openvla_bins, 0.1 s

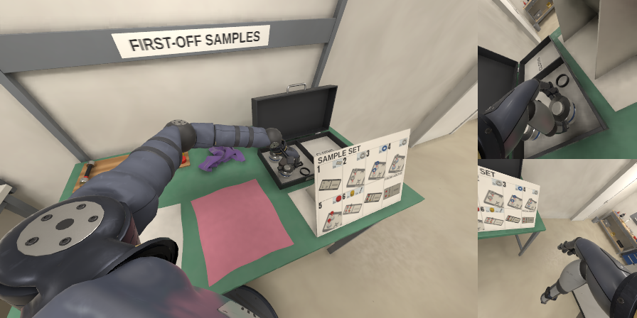R 578 193 140, 0 70 72, 52 -61 59, 96, tips 15 -12 123, 21 106 124, 4 106 125, -13 107 122, -28 104 102. L 219 43 743, 0 70 72, -93 27 -27, 52, tips 15 -12 124, 24 -80 125, 6 -80 125, -10 -43 56, -22 -42 51. Base. Head 32 46. Camera 1460, 0 -70 -72

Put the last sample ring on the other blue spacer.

128 128 128 128 128 128 255 128 128 128 128 128 128 128 128 128 128 128 128 128 128 128 128 128 128 128 128 128 147 128 129 128 128 127 128 128 127 128 128 128 128 128 128 128 128 128 128 128 128
